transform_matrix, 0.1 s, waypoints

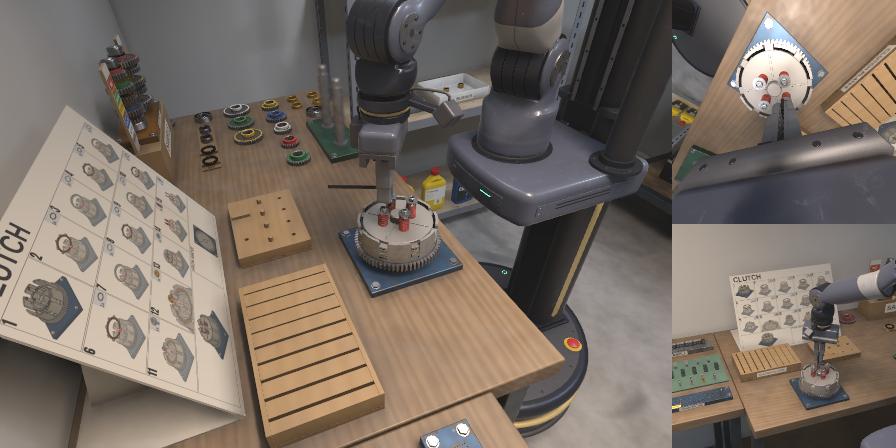R 438 184 1008, 1 0 -100, 56 83 1, 4. Base. Camera 635 631 1344, -20 -75 -63, -95 31 -8
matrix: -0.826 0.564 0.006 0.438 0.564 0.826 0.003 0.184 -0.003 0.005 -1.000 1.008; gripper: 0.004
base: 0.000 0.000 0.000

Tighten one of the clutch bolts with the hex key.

matrix: -0.957 0.289 0.004 0.439 0.289 0.957 0.003 0.183 -0.003 0.004 -1.000 1.002; gripper: 0.000
